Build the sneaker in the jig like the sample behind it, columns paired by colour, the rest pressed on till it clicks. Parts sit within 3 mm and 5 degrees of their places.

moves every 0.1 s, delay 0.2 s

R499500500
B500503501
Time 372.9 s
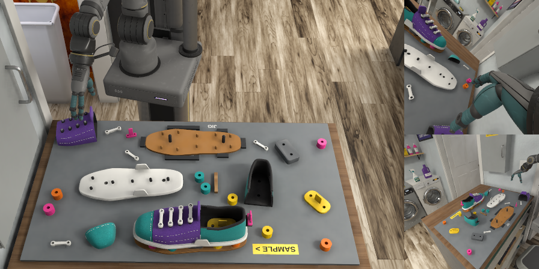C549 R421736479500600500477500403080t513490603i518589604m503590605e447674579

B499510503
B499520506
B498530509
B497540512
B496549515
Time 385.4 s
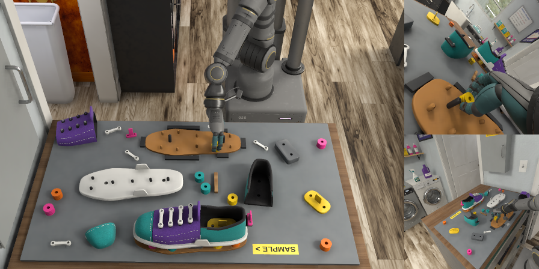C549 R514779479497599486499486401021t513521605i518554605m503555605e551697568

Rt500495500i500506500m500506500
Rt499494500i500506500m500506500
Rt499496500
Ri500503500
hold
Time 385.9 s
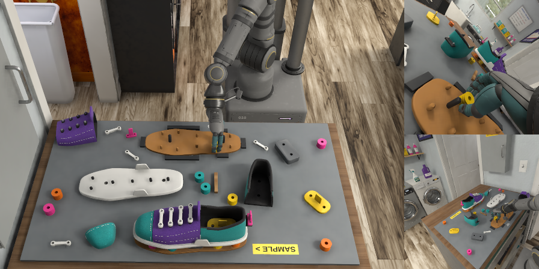C549 R514779479497599486499486401031t513517605i518560605m503561605e551697567

Rt500501500
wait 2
R500489498t500497500i500504500m500504500
R501478495500502500500
R503471484501505500500
R506474471503509499500t500498500
R509482455505513499500
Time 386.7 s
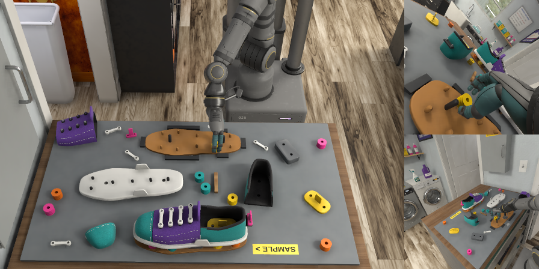C549 R514777479497599486499486401039t513514605i518565605m503566605e551697568

R512489443505517498500
R514497434504520498500
R515505430504521497500
R515512429504521497500
R514517432504521497500
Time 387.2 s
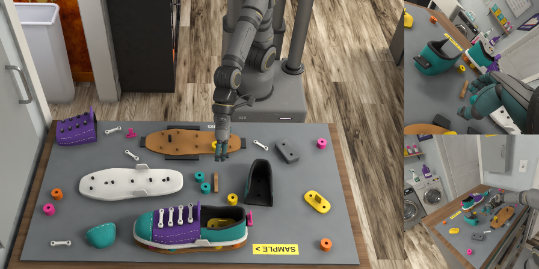C549 R518769462497600493480492402042t513512605i518567605m503567605e547698560

R512518441503518498500
R509516454502515499500
R505512470501510500500
R502507485501505500500
hold
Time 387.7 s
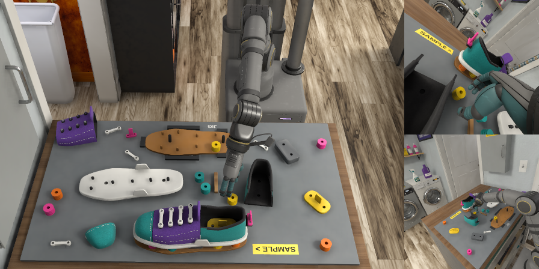C549 R523775435500600499454499411042t513512605i518567605m503567605e542707535

R500500500
hold
hold
hold
R499509500
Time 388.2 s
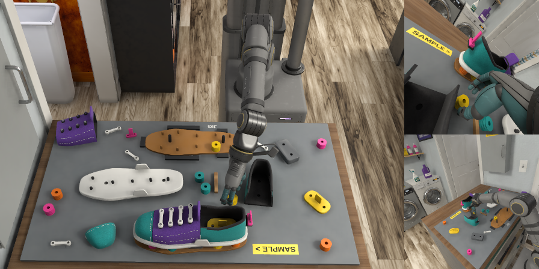C549 R524777432500600500451500413042t513512605i518567605m503567605e543710531

R499516500t500503500i499498500m500497500
R500517500t500505500i499495500m500495500
Rt500505500m500495500
R500503500t500505500i500496500m500495500
Rt500505500i500496500m500495500
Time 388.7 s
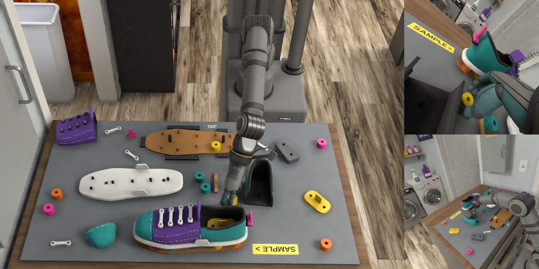C549 R524781432500600500451500413036t513515605i517564605m503564605e543710530

Ri500496500m500495500
Rt500504500i500496500m500495500
Rt500504500i500496500m500495500
Rt500505500i500496501m500495500
Rt499500500m500500499
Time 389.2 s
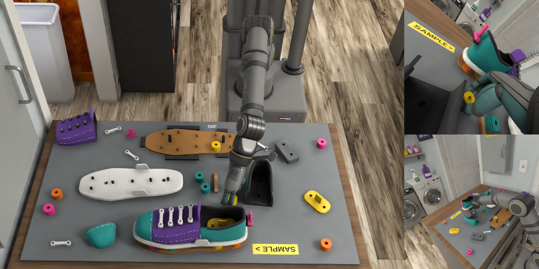C549 R524781432500600500451500413024t513520605i517558605m503557606e543710530

Rt500504499i500499500m500498499
Rt501512497i500494498m500496498
Rt502520494i500490496m501493498
Rt501516495i500492497m501494498
R499498500t501515496i500491497m501493498
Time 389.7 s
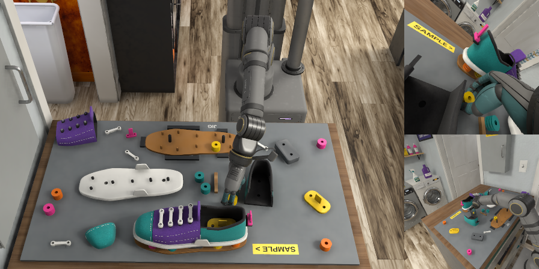C549 R524781432500600500451500413021t513522605i517556605m503555605e543710530

R499489501
R499478504499501500500
R497470516499504500500
R495469531500508500500
R491475552500513499500
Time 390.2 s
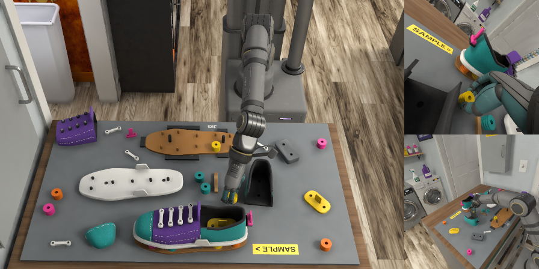C549 R524777432500600500450500413020t513523604i518556605m504555605e543710531

R488483566500517499500t501516496
R486489576500520499500t502518495i499489497
R485492580501521500500t502520493i499488496m500492497
R485494580501521500500t502521493i499487496
R486496579501520500500
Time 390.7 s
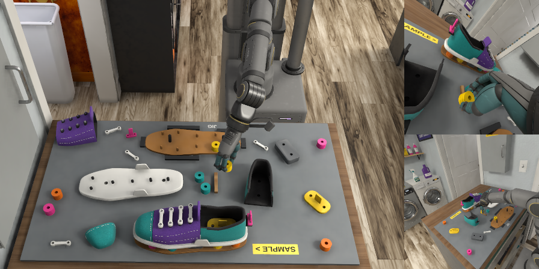C549 R520769456500600499433499425020t513523605i518556605m504555605e547700549

R487503573501519500500t502520493
R488511565501517500500
R491520549502513500500
R494523532501508500500
R497518516501504500500
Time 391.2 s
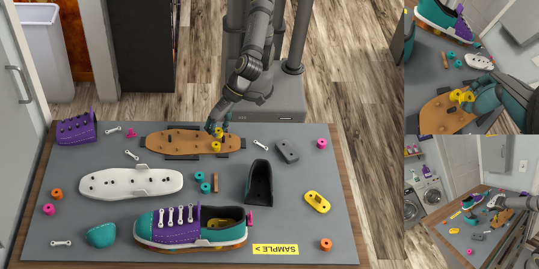C549 R515769486500600498416499446019t514523604i518556605m503555605e553697574

R498509506501502500500t501514496i499491497m500494498
hold
R499500500
hold
hold
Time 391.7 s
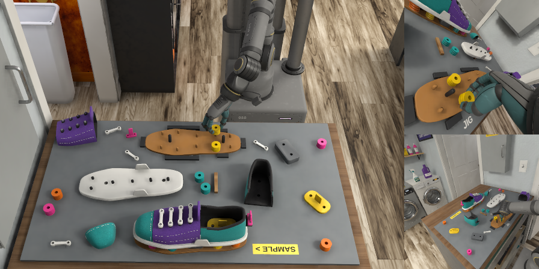C549 R514775493500600500413500451020t514523604i518556605m503555605e554698578

R500502500502500501500
R500504500503500502500
R500508500
R500511499502500501500
R500512499
R500511499t500511497i500493498m501495498
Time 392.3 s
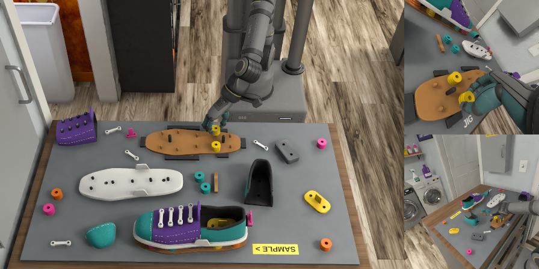C549 R514776493498600502413500451020t514523605i517556605m503555605e554697577

Rt500504499i500498499m500498499
Rt500499500i500501500m500501500
R499501500t500499500m500502500
Rt500498500i500502500m500502500
Rt500498500i500503500m500503500
Rt500494500i500506500m500506500
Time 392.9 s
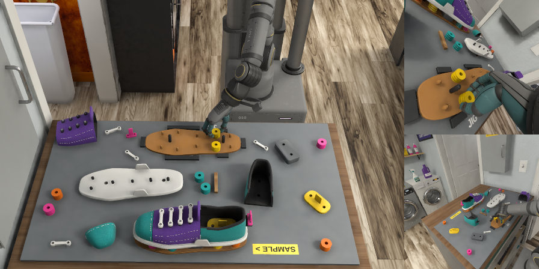C549 R514780493498600503413500451023t514521605i518557605m503556605e553697575

Rm500506500
Rt499496500i500503500
hold
hold
hold
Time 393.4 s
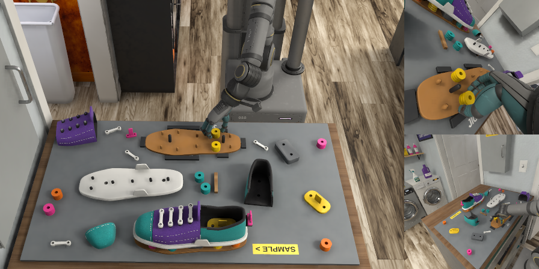C549 R514780493498600503413500451035t513515605i518563605m503563605e553697575

R502487499t500497500i500503501m500503500
R506475499
R521469497t500497500i500503500
R538473496500500499500
R558482493500499499500
R571491492
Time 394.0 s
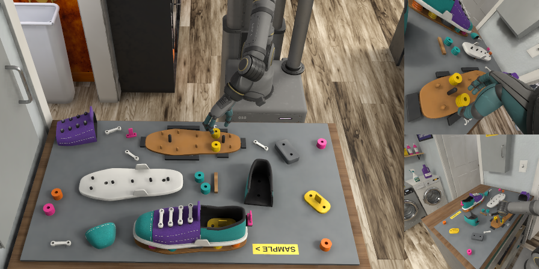C549 R517773493498600503413500451041t513513605i518566606m503566605e554698578

R578497491499499499500
R580500491
R580500491
R581500491
R581503491499499499500
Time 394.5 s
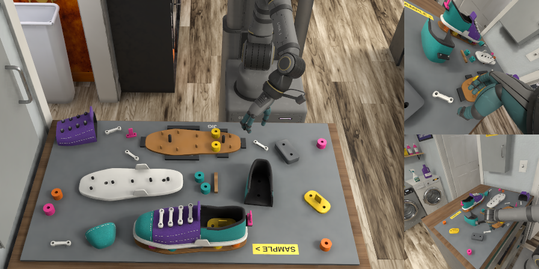C549 R547769489498600501413499450042t513512605i518567605m503566605e555698578

R580507491
R577512491499499498500
R572516491
R560517493
R545515495
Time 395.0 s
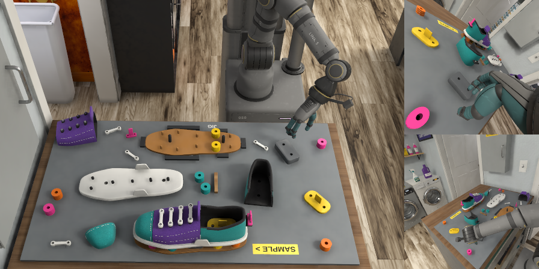C549 R581771486499600500414499449042t513512605i518567605m503566605e556698561

R526510497
R512504498
R503501499
hold
hold
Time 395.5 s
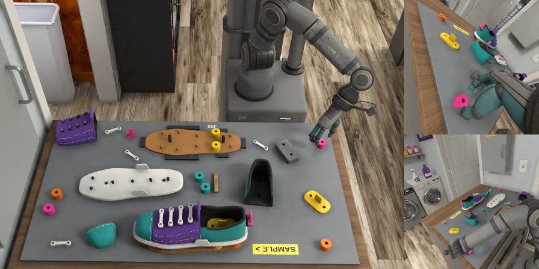C549 R596776484500600500414500449042t513512605i518567605m503566605e560702546

R499510499499500500500
R499518499t500504500i500497500m500497500
R499518499t500506500i500495500m500495500
R499510499m500495500
Rt500505500i500495500m500494500
Rt500505500i500495500m500495500
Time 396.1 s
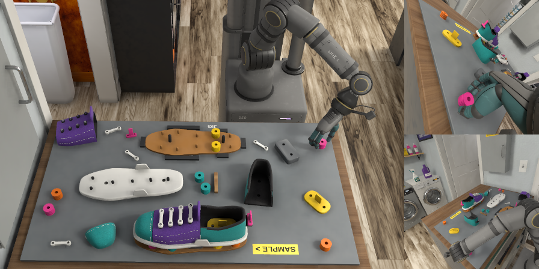C549 R596781484500600499414500449035t513516605i518563605m503563605e561702544

R499500500t500505500m500494500
Rt500505500i500495500m500494500
Rt500505500i500495500m500494500
Rt500500499m500500499
Rt500505499i500498500m501498499
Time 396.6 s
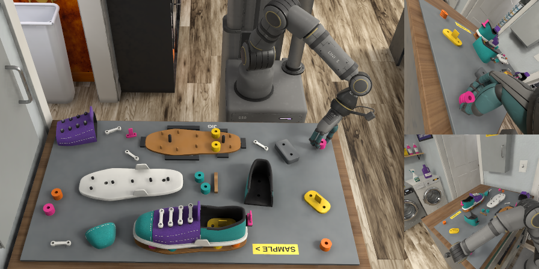C549 R596782484500600499414500449023t513521605i518557605m503556606e561703544

Rt501514496i500494498m501496498
Rt502521494i499490497m501493498
R499498500t502522493i499488496m500492497
R496489500
R490479500i500487496m500492497
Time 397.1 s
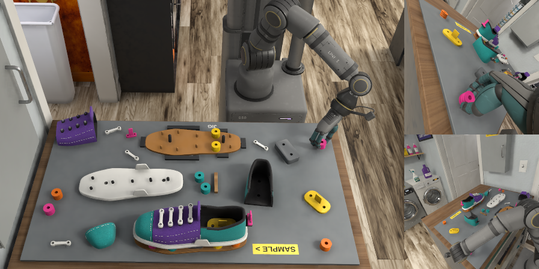C549 R596782484500600499414500449020t513523604i518556605m504555605e561703544

R471472502
R451472503t501514496i500491497m500494498
R433479505
R424486506t501516495i499490497
R420492506t502518494i499488496m501493497
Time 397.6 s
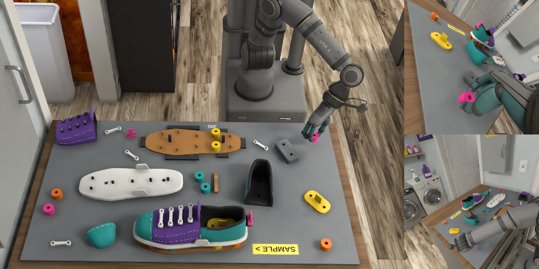C549 R586773485500600499414500449019t513523604i518556605m503555605e558699553

R418495506t502520493i499487496
R418496506
R418496506
R418496506500501500500m500495499
R418497506
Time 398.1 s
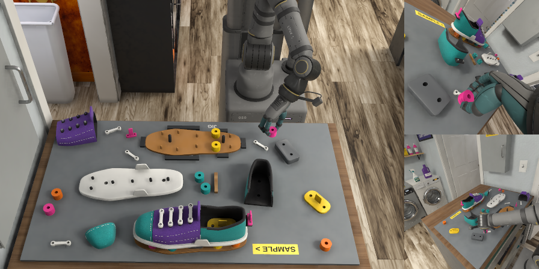C549 R553770487501600499414500449018t513524604i518556605m503553604e555697574

R418498506
R418499505
R418500505
R418501505
R418501506
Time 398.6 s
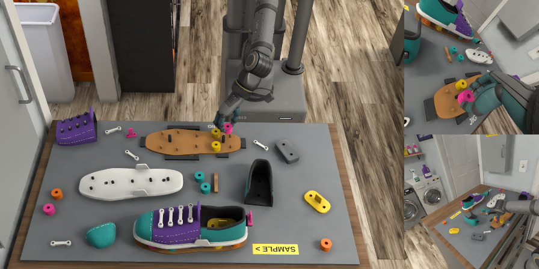C549 R519769490501600500413501450018t513524604i518557605m503553605e555698579

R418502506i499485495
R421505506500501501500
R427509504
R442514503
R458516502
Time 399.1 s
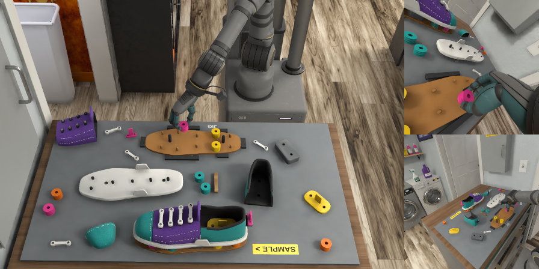C549 R485770493501600500413501450017t513524604i518557605m503553605e550697570

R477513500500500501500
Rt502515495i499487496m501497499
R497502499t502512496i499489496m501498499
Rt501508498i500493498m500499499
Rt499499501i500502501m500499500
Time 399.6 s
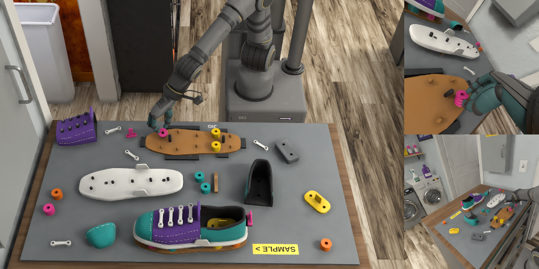C549 R471775493500600500413500451003t514533601i517549603m503550604e544698560

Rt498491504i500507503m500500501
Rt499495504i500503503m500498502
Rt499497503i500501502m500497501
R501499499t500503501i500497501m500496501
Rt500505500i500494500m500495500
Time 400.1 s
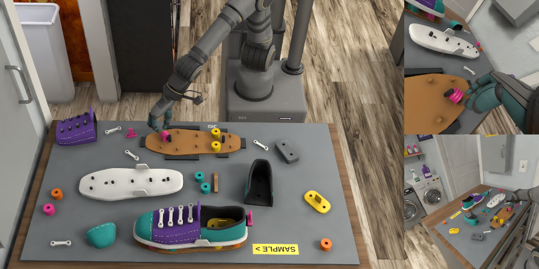C549 R471775494500600499413500451008t513530604i517552605m504549605e544698560

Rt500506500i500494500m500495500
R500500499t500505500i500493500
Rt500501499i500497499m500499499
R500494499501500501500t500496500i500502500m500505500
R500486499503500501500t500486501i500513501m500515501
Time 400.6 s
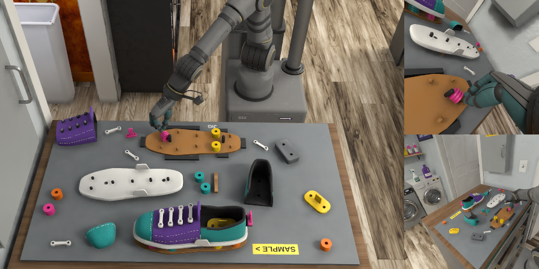C549 R471775493500600499413500451000t513535605i518545606m504543606e544698560

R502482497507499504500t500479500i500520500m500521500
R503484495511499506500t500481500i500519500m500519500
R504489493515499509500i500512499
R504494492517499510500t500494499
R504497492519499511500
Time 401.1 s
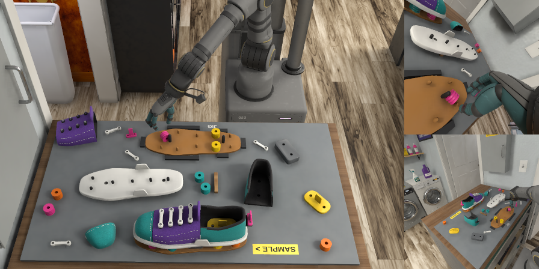C549 R472770493496600508413500450035t512516605i518563606m503563605e544698560

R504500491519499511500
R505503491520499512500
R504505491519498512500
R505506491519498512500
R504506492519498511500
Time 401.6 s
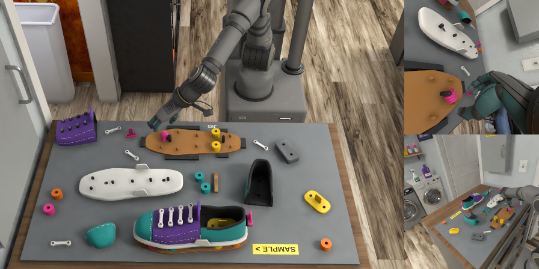C549 R473769490480592534414500449041t512512604i518566606m503566606e544699554

R504507493517499511500
R503507494515499510500
R503507495512499508500
R502506496510499506500
hold
